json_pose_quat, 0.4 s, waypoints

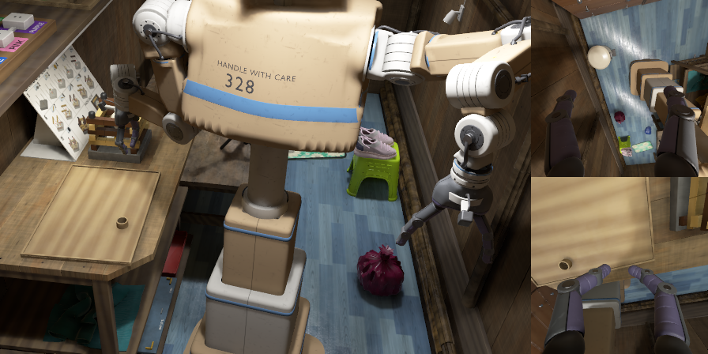R -149 -460 167, 0 0 -100, -99 10 0, 26, tips 0 -21 146, 0 21 147. L 400 394 467, 0 0 -100, 0 -100 0, 126, tips 0 75 146, 0 -74 147. Base. Camera 1202 204 1113, -81 -14 -57, -22 97 7
{"right": {"position": [-0.149, -0.460, 0.167], "rotation": [0.001, 0.670, -0.742, -0.001], "gripper": 0.026, "thumb": [0.000, -0.021, 0.146], "index": [0.000, 0.021, 0.147]}, "left": {"position": [0.400, 0.394, 0.467], "rotation": [0.001, 1.000, 0.000, -0.001], "gripper": 0.126, "thumb": [0.000, 0.075, 0.146], "index": [0.000, -0.074, 0.147]}, "base": [0.000, 0.000, 0.000]}

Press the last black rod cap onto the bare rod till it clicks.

{"done": true}
